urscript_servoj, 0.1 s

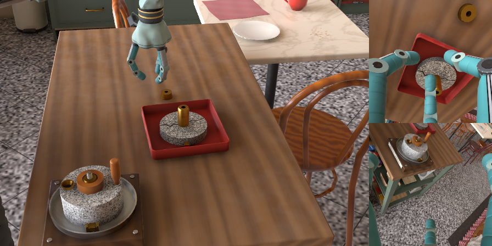R joints 13 60 38 116 -97 108 -150, 382 -359 1126, 49 78 -39, 85 -52 1, 142, tips 0 -82 147, 71 41 147, -71 41 147. L joints 97 48 -89 79 135 -119 -34, 558 351 984, 0 0 -100, 28 96 0, 39, tips 0 30 146, 22 -13 145, -22 -13 146. Torso joints 328. Base. Camera 789 -715 1589, -11 81 -57, 99 14 0
servoj([0.2193, 1.0468, 0.6576, 2.0164, -1.6851, 1.8876, -2.6144]) # right
rq_move(0) # right
set_thumb([0.000, -0.082, 0.147]) # right
set_index([0.071, 0.041, 0.147]) # right
set_middle([-0.071, 0.041, 0.147]) # right
servoj([1.7012, 0.8417, -1.5617, 1.3802, 2.3485, -2.0850, -0.6005]) # left
rq_move(186) # left
set_thumb([0.000, 0.030, 0.146]) # left
set_index([0.022, -0.013, 0.145]) # left
set_middle([-0.022, -0.013, 0.146]) # left
set_torso([0.328])
set_base([0.000, 0.000, 0.0000])

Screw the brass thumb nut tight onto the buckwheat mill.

servoj([0.2198, 1.0472, 0.6568, 2.0164, -1.6852, 1.8872, -2.6142]) # right
servoj([1.6290, 0.8917, -1.5044, 1.2178, 2.2709, -2.0806, -0.8188]) # left
rq_move(173) # left
set_thumb([0.000, 0.031, 0.147]) # left
set_index([0.027, -0.015, 0.146]) # left
set_middle([-0.027, -0.015, 0.147]) # left
set_base([0.000, 0.000, 0.0002])
